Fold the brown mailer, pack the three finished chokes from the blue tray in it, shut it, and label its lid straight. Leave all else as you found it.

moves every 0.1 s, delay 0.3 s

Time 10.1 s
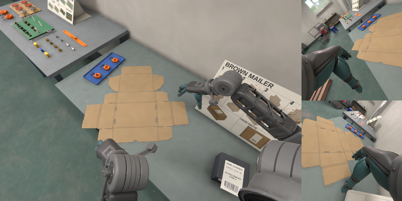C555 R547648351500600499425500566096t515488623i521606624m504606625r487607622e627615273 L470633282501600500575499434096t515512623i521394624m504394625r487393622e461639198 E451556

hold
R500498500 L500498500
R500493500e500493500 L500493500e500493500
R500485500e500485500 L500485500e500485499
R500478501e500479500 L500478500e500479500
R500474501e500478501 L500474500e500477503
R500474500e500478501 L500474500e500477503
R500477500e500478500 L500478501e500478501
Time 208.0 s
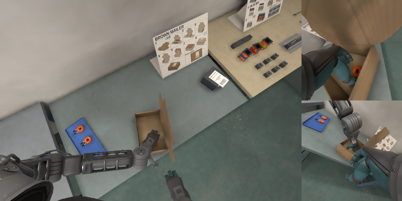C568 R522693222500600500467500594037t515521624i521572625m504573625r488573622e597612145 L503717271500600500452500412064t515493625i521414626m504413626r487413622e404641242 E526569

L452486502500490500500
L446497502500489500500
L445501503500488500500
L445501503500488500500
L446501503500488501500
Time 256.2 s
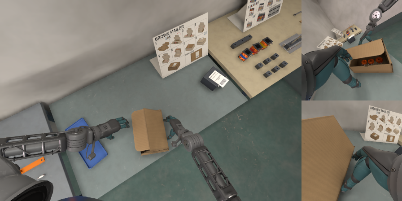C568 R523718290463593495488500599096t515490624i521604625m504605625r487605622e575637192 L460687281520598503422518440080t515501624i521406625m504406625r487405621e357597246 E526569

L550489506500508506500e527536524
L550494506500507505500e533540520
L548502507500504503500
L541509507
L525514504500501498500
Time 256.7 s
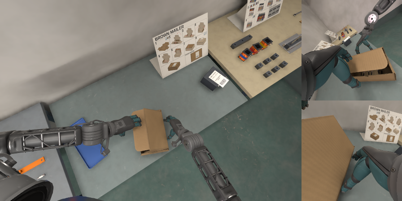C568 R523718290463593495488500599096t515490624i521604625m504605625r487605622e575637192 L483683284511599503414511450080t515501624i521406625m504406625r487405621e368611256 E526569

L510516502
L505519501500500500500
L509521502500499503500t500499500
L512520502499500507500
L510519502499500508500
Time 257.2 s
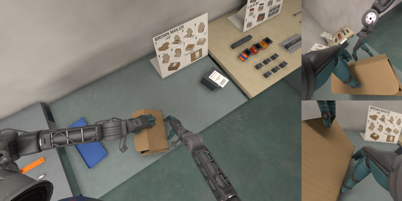C568 R523718290463593495488500599096t515490624i521604625m504605625r487605622e575637192 L492690285512599502413512451081t515502624i521406625m504406625r487405621e379623256 E526569

L505519502t501497500
L500520500500500499500t500495501
L496518499501500493500
L494516499502500489500t501494501
L492515499502500487500t501494501
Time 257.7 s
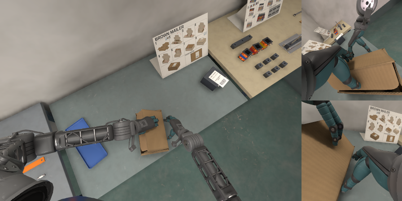C568 R523718290463593495488500599096t515490624i521604625m504605625r487605622e575637192 L496701286504600501413504451083t514504624i521406625m504406625r487405621e387629256 E526569

Ri501500500 L492514499502500487500t502493501
L493512499502500489500
L491510498501500493500m499501500
Ri501500500 L485503494500500501500
L479499491499499509500
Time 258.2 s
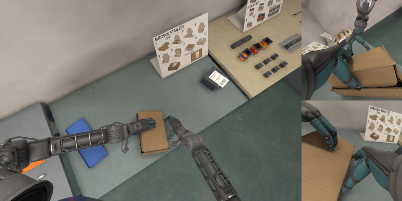C568 R523718290463593495488500599096t515490624i521604625m504605625r487605622e575637192 L492708286525597505416524452081t515501624i521406625m505404625r488404621e382628249 E526569

Ri500501500 L479500492497499514500t500499500m499504501
L482503495497499516500t500503500m500505501
L486506498498500513500
L489509497498500509500m500505500
L493510498499500506500t500501500
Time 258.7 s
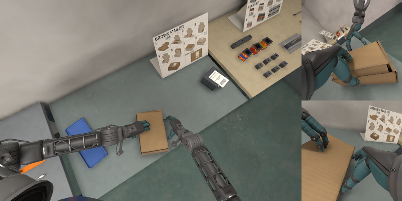C568 R523718290463593495488500599096t515490624i521604625m504605625r487605622e575637192 L484709283510599502413510451078t516498625i521406625m504403625r488405621e378625250 E526569

L497509499499500504500m500504500
L499509500
L499508500m500502500
hold
L499501499
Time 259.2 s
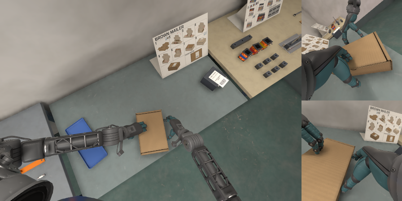C568 R523718290463593495488500599096t515490624i521604625m504605625r487605622e575637192 L480713282500600501413500451079t515500625i521406625m504407625r488405621e379625251 E526569

L499493499m500500501
L499482500e493493507
L500468501m500499500e489488510
L501464500m500498500e489487509
L501477499
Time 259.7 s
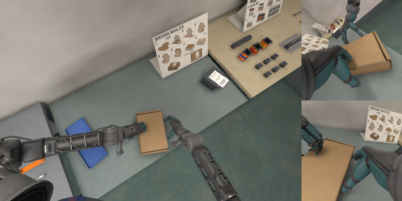C568 R523718290463593495488500599096t515490624i521604625m504605625r487605622e575637192 L480709282500600500413500451078t515500625i521406625m504407626r488405621e378624252 E526569

hold
L501499500
hold
hold
Lt500502500i501498501m500499500r500502500
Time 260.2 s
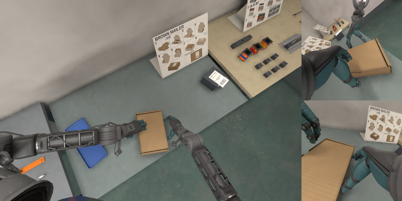C568 R523718290463593495488500599096t515490624i521604625m504605625r487605622e575637192 L480701282500600500413500451079t515500625i521406625m504406626r488405621e375620254 E526569

Lt500506499i501494500m501496500r500522497
Lt500509499i502492500m502492500r501547477
Lt500510498i502493499m502490500r502548457
Li502494499m502492500r503530455
Lr502509468
hold
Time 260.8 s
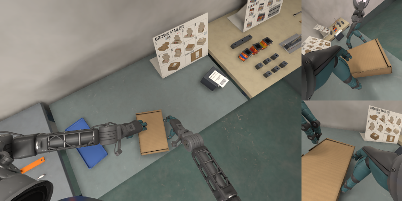C568 R523718290463593495488500599096t515490624i521604625m504605625r487605622e575637192 L480701282500600500413500451096t515509624i523397625m506398626r488451599e375620254 E526569

Lr500501494
Lr500500498
hold
hold
R513488493t500514501i500486501m500487501r500488500 L505499492505495495500t500483502i500512501m500512500
R526476485500500499500 L511498483511491491500t500482502
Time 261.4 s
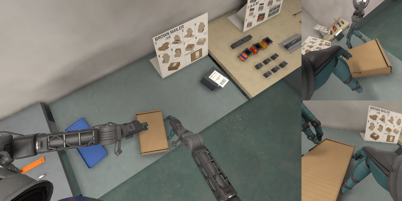C568 R523718290463593495488500599096t515490624i521604625m504605625r487605622e575637192 L480701282500600500413500451096t515512623i524396625m507394626r490460567e375620254 E526569

R533473470500499496500t500512500i500489500m500488500r500489500 L514498474513489489500t500485501i500511500m500511500
R528475463501499493500t500509499i500491499m500489499r500489500 L513497477514489489500t500489499i500509499m500511499
R522477460501499491500t500511500i500490500m500489500r500488500 L511497479514489490500t500488500i500510500m500511500
R521479457501499490500t500514500i500489500m500488500r500489500 L511498479512490490500t500486500i500511500m500512500
R522479456502499490500t500512500i500488500m500488500r500488500 L507499485508493494500t500488500i500512500m500512500
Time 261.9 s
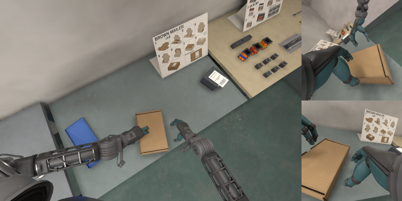C568 R534708280468595496487500599069t515505624i521588626m504589625r487590622e586632179 L486699275513597518422521441069t515493624i524410626m507408626r490460567e378626228 E526569

R522478455502499490500t500510500i500488500m500488500r500488500 L502500493504497498500t500491500i500512500m500512500
R522478455501499490500t500507500i500494500m500495500r500495500 L500500501t500502500i500501500m500502500
R523478454501499489500t500502500i500496500m500495500r500495500e521462464 Lt500495499i500503499m500503499r500500498
R523479453501498489500t500499500m500499500e521457467 Lt500501500i500502500m500502500r500500499
R522479455501498490500t500503499i500496499m500497499 Lt500492499i500507499m499506499r500500499
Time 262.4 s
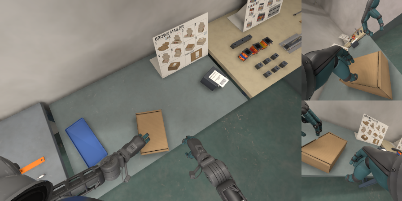C568 R547696257486599499486499599034t515522625i521571626m504572626r487572622e595620156 L489698270519593532431536437037t515478625i524427626m507426626r490460567e389625202 E526569

R514486469500499493500t500502500i500499500m500499500 Lt501486497i499509499m499508498r500500497
R506494487500500497500t500504499i500498499 Lt500499500i500501500m500501500r500500501
Rt500500501i500502500 Lt500495499i500503500m500503500r499500500
Lt499507502i500497501m500499502r500500502
hold
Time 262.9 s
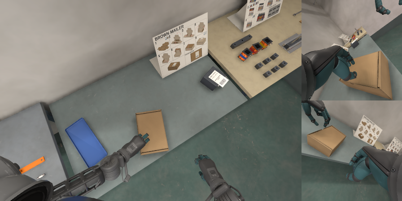C568 R556688239500600500484500599029t515525624i521568625m504569625r487570622e603602144 L489698270519593531431536437021t516468623i523433625m506432624r490460564e389625202 E526569

hold
L500500499
Rt500500499 L503501496499501499500
L508504491498504498500
L514507485497507497500e502504504
